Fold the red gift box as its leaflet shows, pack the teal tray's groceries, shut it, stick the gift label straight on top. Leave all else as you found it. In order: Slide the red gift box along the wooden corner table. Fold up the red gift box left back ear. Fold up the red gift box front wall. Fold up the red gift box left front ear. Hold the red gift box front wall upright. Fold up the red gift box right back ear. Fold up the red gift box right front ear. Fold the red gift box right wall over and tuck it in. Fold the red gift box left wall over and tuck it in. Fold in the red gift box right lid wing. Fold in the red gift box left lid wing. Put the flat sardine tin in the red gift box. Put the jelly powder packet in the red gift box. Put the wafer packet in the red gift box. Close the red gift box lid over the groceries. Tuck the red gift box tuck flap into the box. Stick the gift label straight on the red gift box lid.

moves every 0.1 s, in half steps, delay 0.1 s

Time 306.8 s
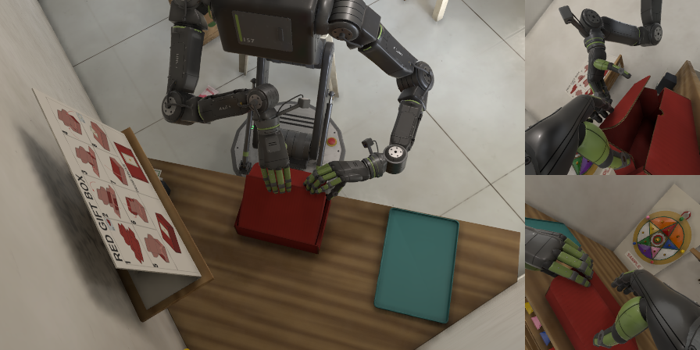C565 R482823391502599488516487402086t515496625i521597625m504597625r488598621l472598605e409810442 L506834384431551450564576489079t515499625i521404625m504406625r488411622l472409608e581834472

R494548495498500500500t500506501i500496501m500498500l500498501 Lt501495500i500506500m500502500
R494536495494500499500t500502500i500498500l500501500 L498498498t501496500i500504501
R496518498t500508501i500496501m500498500r500495500l500496502 L501478486t500499500i500501500m500501500e510488483
R498510502t500506501l500495502 L505456472t500503500i500497500m500498500r500499500l500499500e516476463
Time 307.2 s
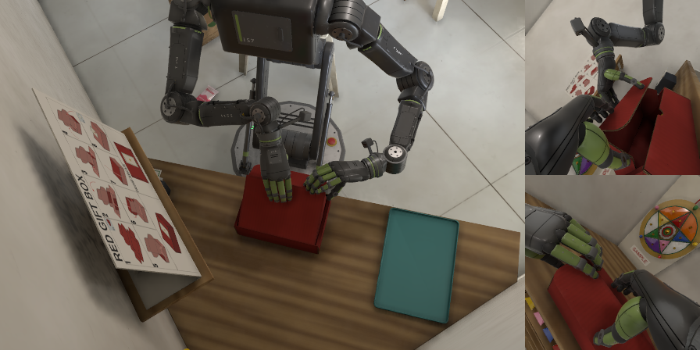C565 R481833390502599486516486402083t515498625i521596625m504596625r488596621l472598606e407814444 L506833383431552450564576489075t516497625i522407626m504407625r488411622l472409608e582832470

Rt500507501i500496501m500498500r500495500l500494502 L498452464507504493500t500505500i500494499m500496500r500497500l500497499e520460442
L488462461516508484500t500505500i500495500m500495500r500491500l500492496e518446425
L484472462521510476500t500504500l500493497
L485478466521512474500i499500500
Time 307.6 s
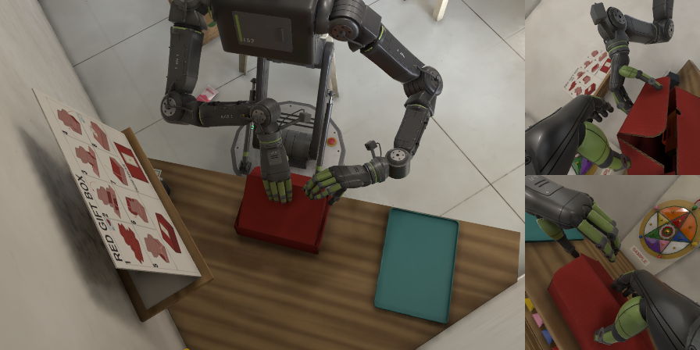C565 R481833390502599486516486402077t516501625i521594626m504594625r488591621l472592608e407814444 L505825375434561457570571492085t516502625i522401625m504403625r488405622l472405607e585822456

L489482471521512474500
L489484473523510474500t500497499i500505500m500504500r500503500l500502501
L485484472521510474500t500492501i500505501m500503500
L483486470521512474500t499499499i500503500m500503500r500502500
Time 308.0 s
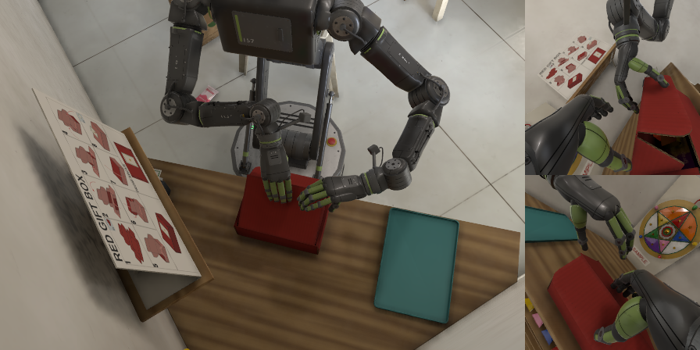C565 R481833390503599486516486402077t516502625i521594626m504594625r488591621l472592608e407814444 L503823369445579474582556496083t516502625i521404625m504404625r488403622l472402606e582812440

L483486470519512474500t500489501i500507501m500504500r500501500
L481488468517512472500t500502499i500500499m500501500
L476490465511512471500
L470494461505512472500
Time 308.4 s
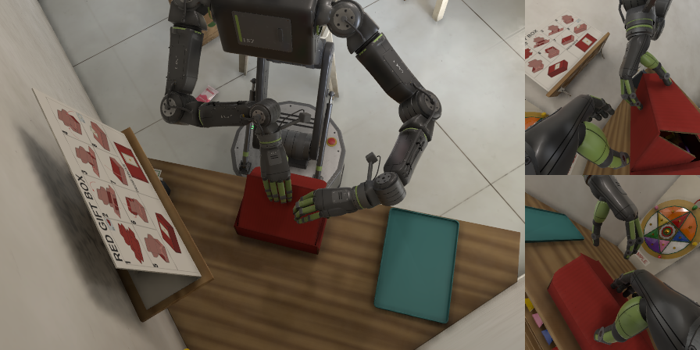C565 R481833390503599486516486402077t516502625i521594626m504594625r488591621l472592608e407814444 L500821362461592491592539494074t515497625i521408626m504407625r488405622l472404607e570805425

L458506459497512472500i500498500
R498498502 L444520460489514473500
L434538463487514474500
L431552467486514476500
